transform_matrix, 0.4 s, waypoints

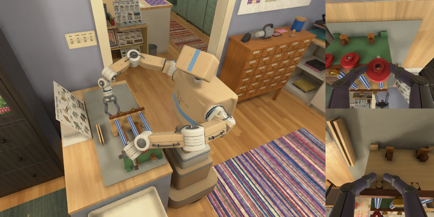R 519 -225 156, -1 50 -86, -100 -2 0, 13, tips 0 -15 146, 0 14 147. L 518 150 210, -1 -51 -86, 100 0 -1, 45, tips 0 28 146, 0 -34 146. Base. Camera 624 750 1116, -32 -65 -69, -91 41 3
right matrix: 0.016 -1.000 -0.013 0.519 -0.864 -0.021 0.503 -0.225 -0.503 0.003 -0.864 0.156; gripper: 0.013; thumb: 0.000 -0.015 0.146; index: 0.000 0.014 0.147
left matrix: -0.010 1.000 -0.010 0.518 0.858 0.004 -0.513 0.150 -0.513 -0.014 -0.858 0.210; gripper: 0.045; thumb: 0.000 0.028 0.146; index: 0.000 -0.034 0.146
base: 0.000 0.000 0.000

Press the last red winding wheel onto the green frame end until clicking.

right matrix: 0.016 -1.000 -0.014 0.519 -0.864 -0.021 0.503 -0.220 -0.503 0.004 -0.864 0.156
left matrix: -0.011 1.000 -0.010 0.519 0.858 0.004 -0.514 0.149 -0.514 -0.015 -0.858 0.199; gripper: 0.031; thumb: 0.000 0.002 0.135; index: 0.000 0.007 0.131
